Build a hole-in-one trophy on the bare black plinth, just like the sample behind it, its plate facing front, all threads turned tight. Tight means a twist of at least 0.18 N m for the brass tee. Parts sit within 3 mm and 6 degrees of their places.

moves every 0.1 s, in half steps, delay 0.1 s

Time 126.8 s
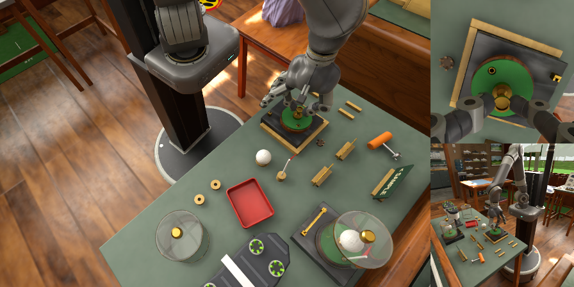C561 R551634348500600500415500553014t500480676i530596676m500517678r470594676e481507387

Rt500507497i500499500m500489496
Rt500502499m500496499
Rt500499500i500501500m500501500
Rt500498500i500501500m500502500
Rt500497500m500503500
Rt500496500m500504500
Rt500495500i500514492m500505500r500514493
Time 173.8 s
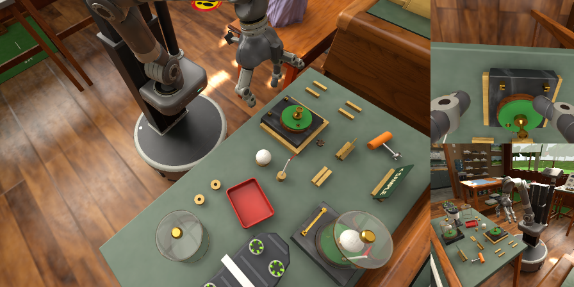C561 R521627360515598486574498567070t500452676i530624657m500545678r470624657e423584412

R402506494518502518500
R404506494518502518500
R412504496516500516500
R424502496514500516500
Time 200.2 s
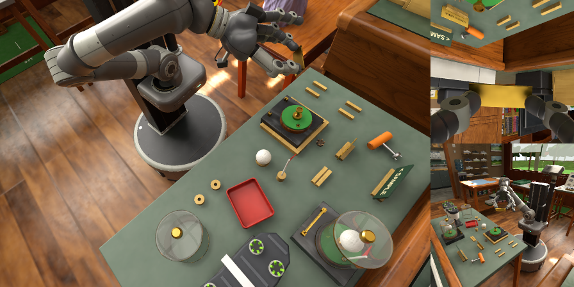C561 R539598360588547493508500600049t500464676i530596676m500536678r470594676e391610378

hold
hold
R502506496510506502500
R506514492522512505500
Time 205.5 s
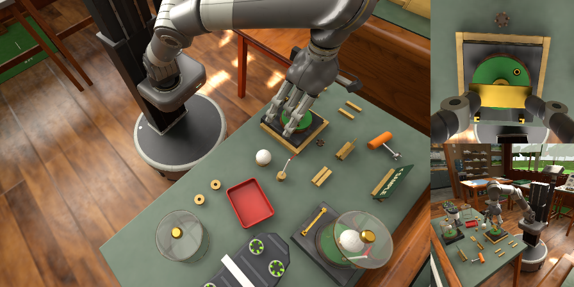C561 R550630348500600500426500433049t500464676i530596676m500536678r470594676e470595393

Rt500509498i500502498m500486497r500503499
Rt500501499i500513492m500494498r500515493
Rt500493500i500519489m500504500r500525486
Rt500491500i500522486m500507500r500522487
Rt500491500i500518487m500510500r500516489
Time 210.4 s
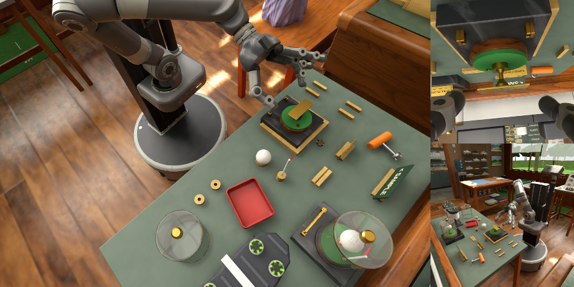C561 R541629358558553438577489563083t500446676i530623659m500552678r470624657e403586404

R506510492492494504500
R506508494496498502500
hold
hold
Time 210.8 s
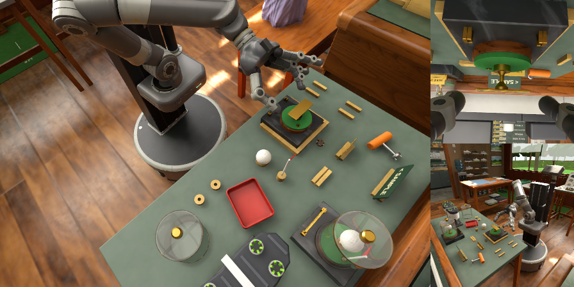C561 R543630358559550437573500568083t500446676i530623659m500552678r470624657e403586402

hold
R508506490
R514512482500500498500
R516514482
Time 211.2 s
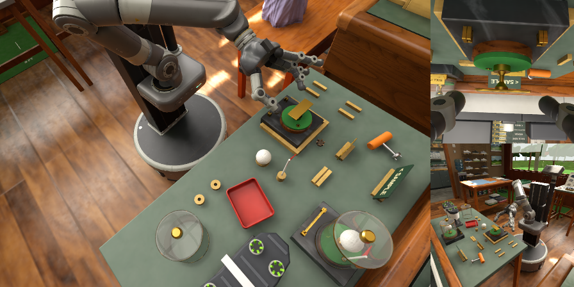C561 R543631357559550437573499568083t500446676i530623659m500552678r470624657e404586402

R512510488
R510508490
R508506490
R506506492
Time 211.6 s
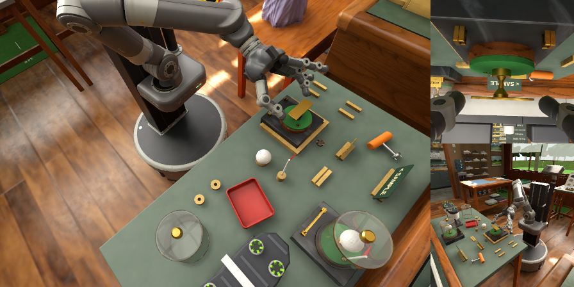C561 R546633354559550437573499568083t500446676i530623659m500552678r470624657e407585402

R506506492
hold
hold
R500500500
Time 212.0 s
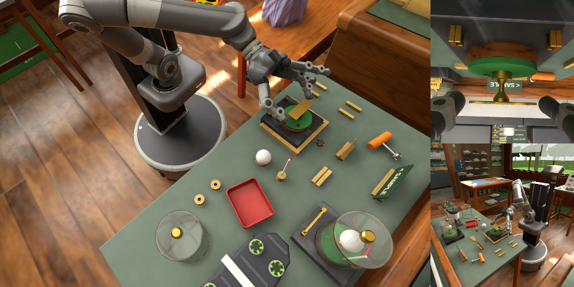C561 R548635352560550437573499568083t500446676i530623659m500552678r470624657e409585401

hold
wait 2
R502500498
R504500498
hold
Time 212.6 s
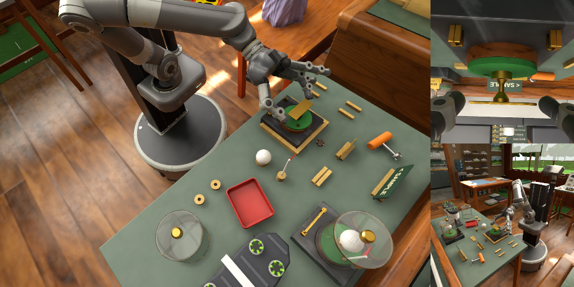C561 R548635352560550437573499568083t500446676i530623659m500552678r470624657e410585401

hold
Rt500504500i500502498m500496500
Rt500511500m500488500
Rt500503500i500501499m500495500r500499501
Rt500502500i500502498r500500499
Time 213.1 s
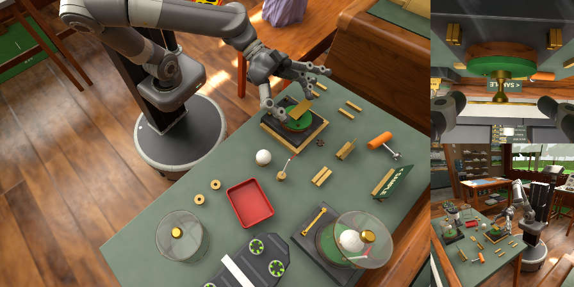C561 R548635352560550437573499568073t500450676i530622659m500547678r470624657e410585401

Rt500502500m500496500r500499500
Rt500507500i500500499m500490499r500496503
Rt500511499i500496503m500484498r500494505
Ri500493506m500484498r500492506
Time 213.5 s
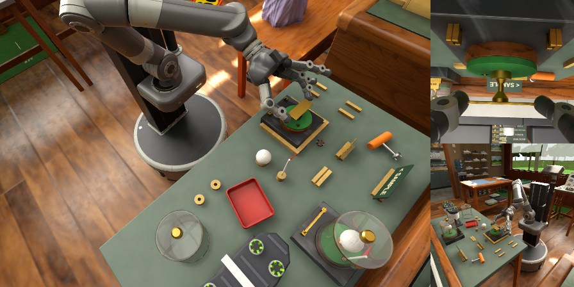C561 R548635352560550437573499568073t500451676i530621661m500546678r470623658e410585401

Rt500511498i500493505m500483497r500492506
Ri500495503r500492506
R500500500502500500500i500496503r500492505
Ri500493504r500492505
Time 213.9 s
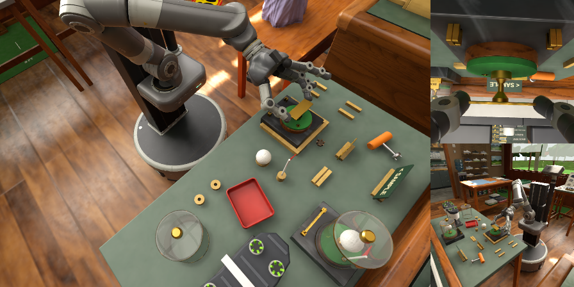C561 R548635352560550437573499568070t500452676i530610668m500546678r470613666e410585401

Ri500493504r500492505
Ri500497502r500493504
R500494500i500496502r500493504e502492502
R500484500i500496502r500493504e502482502
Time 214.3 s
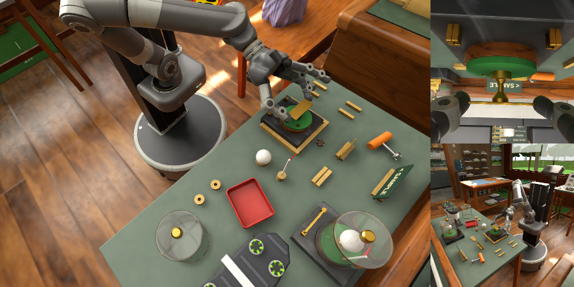C561 R548635352560550437573498568070t500452676i530604672m500546678r470605671e410585401

R500472500i500497501r500494503e502472502
R500462500i500497501r500494503e500464500
R500454500i500497501e500460500
R500450500i500495502e498460500
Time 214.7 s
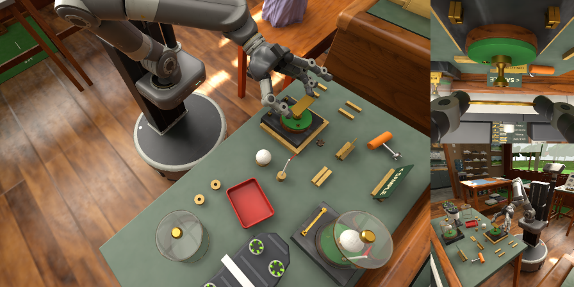C561 R548629352560550437573498568070t500452676i530601674m500546678r470597675e410579401

R500454500i500495502e500460500
R500458500e500460500
R500460500e500460500
R500460500e500460500
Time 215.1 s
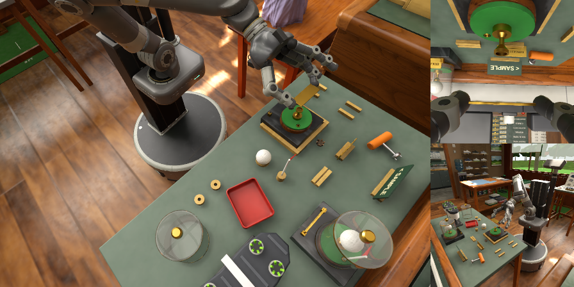C561 R548617352560550437573498568070t500452676i530595676m500546678r470595676e409568401

R500458500e500460500
R500462500e500460500
R500460500e500460500
R500460500e500460500
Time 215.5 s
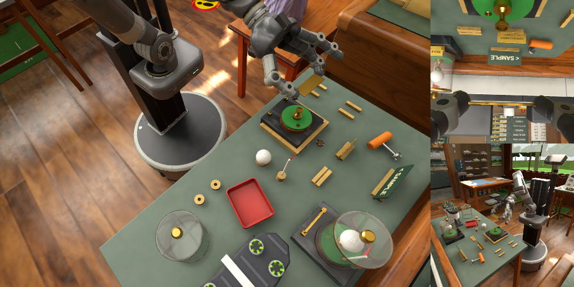C561 R548609352560550437573498568070t500452675i530595676m500546678r470595676e409561401

R498460500e500460500
R498460500e500460500
R500460500e500460500
R500460500e502460500
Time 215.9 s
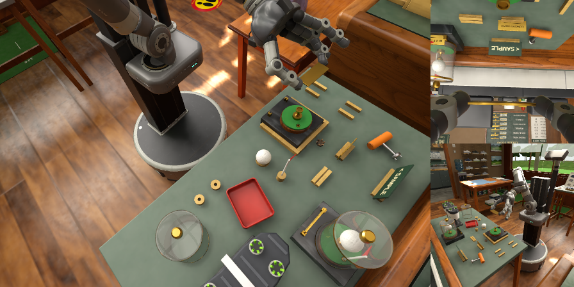C561 R548599352560550437573498568070t500452675i530595676m500546678r470595676e409550401

R500460500e502460500
R500460500e502460500
R500464500e502460500
R500472500e502460500
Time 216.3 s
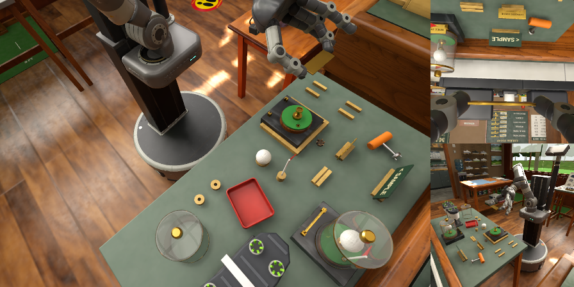C561 R548591352560550437573498568070t500452675i530595676m500546678r470595676e409543401

R500482500e502472500
hold
hold
hold
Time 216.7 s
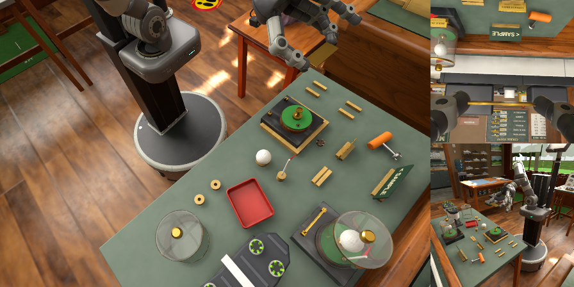C561 R548587352560550437573498568070t500452675i530595676m500546678r470595676e410537401

hold
hold
R496516504506500506500
R492534508514500512500
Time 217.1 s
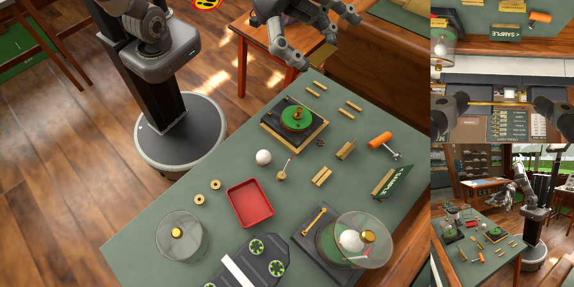C561 R548589352558553438573498568070t500452675i530595676m500546678r470595676e410537401

R492540506524500521500
R492540506533500531500
R492544508541500537500
R492548510545500539500e561514455
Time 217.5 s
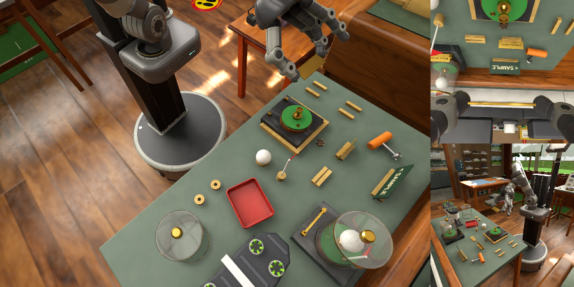C561 R545599354544577453574499568070t500452675i530595676m500546678r470595676e417538396

R492548510545500539500e569520452
R492550508545500539500e579524452
R492548508545500539500e585530452
R494550506543500539500e587538450
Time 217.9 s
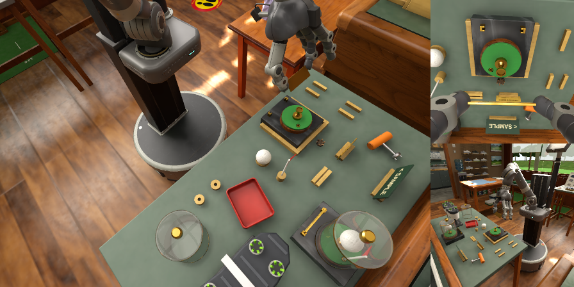C561 R543609356521596480574498567070t500452675i530595676m500546678r470595676e429542388

R494552506543500539500
R494554506543502539500
R494556504543502541500
R494558502543500541500
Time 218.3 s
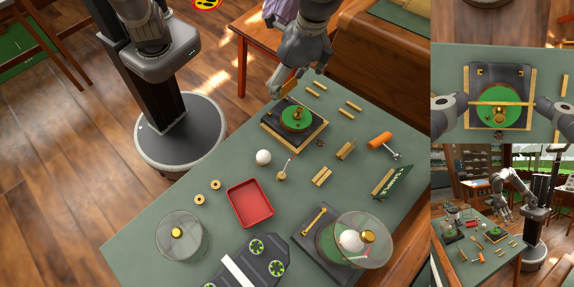C561 R541621359492599513574497567070t500452675i530595676m500546678r470595676e449552378

R498558502537500535500
R498556502529500529500
R498546502518500518500e544550483
R500536500
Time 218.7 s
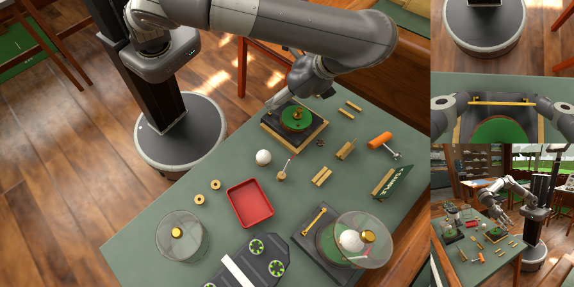C561 R540633360469587538575498566070t500452675i530595676m500546678r470595676e469566372

R496520500
hold
hold
hold
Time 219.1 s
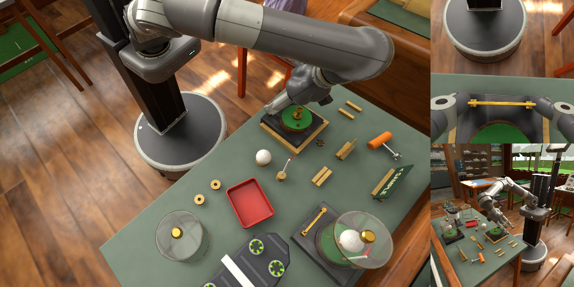C561 R540636360468587539575498566070t500452675i530595676m500546678r470595676e470570370

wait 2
R502502500500502500500
R502504498
R502506498
R500506500
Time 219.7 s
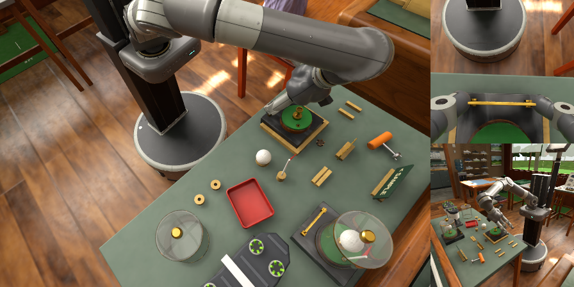C561 R540637360468587539575498566070t500452675i530595676m500546678r470595676e471571370

hold
hold
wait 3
R500500502
hold
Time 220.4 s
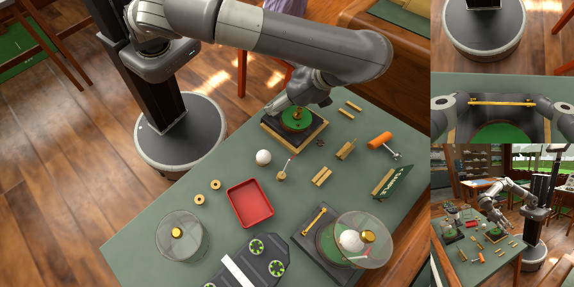C561 R540638360468587539575498566070t500452675i530595676m500546678r470595676e470571370

R500502500
hold
R500504500
R500504500
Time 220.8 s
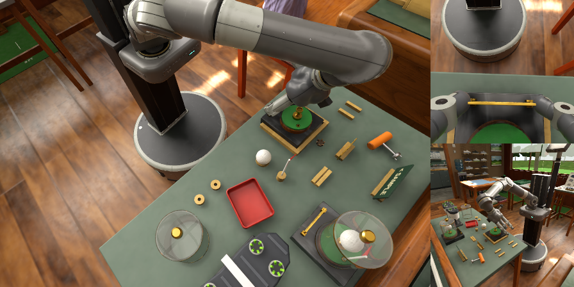C561 R540638360468587539575498566070t500452675i530595676m500546678r470595676e470571369

R500504500
R500506500
R498508500
R498508500
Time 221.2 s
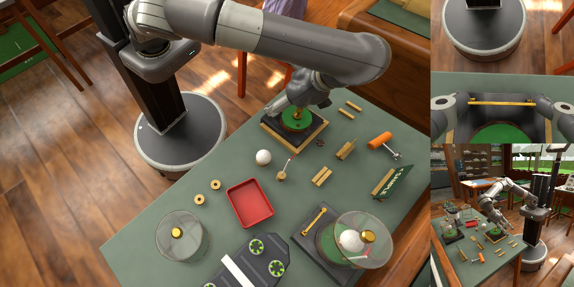C561 R540640360468587539575498566070t500452675i530595676m500546678r470595676e470571369

R500508500
R500508500
R500506500
R500504500
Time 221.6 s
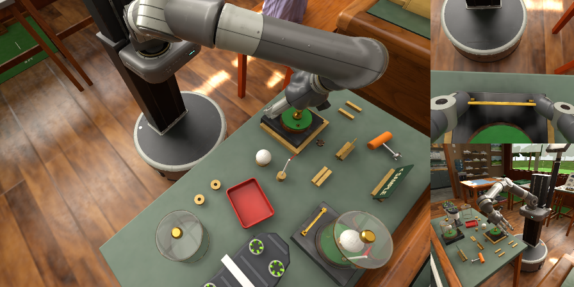C561 R540642360468587539575498566070t500452675i530595676m500546678r470595676e470572368

hold
R500502500
hold
hold
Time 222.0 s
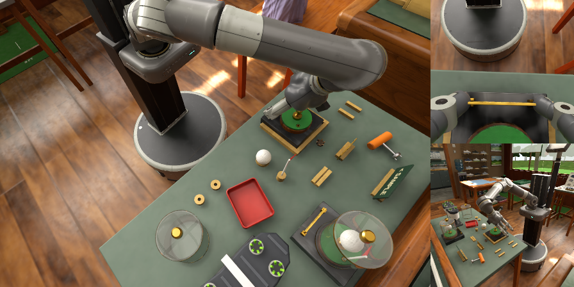C561 R540642360468587539575498566070t500452675i530595676m500546678r470595676e470572368

Rt500508499m500487498
Rt500503500m500496500
Rt500499500m500501500
Rt500498500m500502500
Rt500497500m500502500
hold
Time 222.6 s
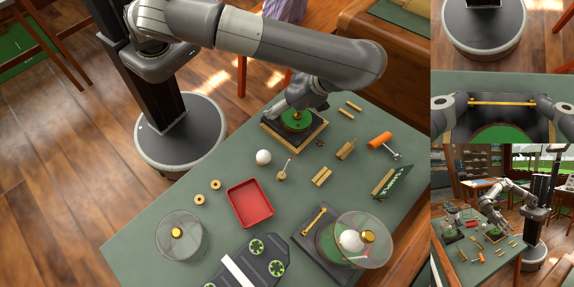C561 R540642360468587539575498566075t500450676i530595676m500548678r470595676e470572368

Rm500501500
Rt500496501i500507497m500504500r500507497
Rt500492501i500518490m500510500r500516492
Rt500492500i500520489r500517491
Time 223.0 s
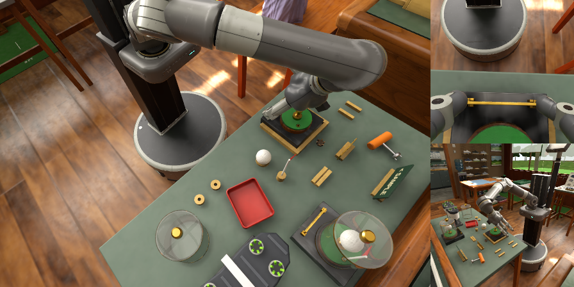C561 R540642360468587539575498566082t500446676i530601673m500552678r470601673e470572368

Ri500518488r500516490
Rt500498500i500514490r500514490
Rt500499500i500509492r500512490
Ri500506495r500508493
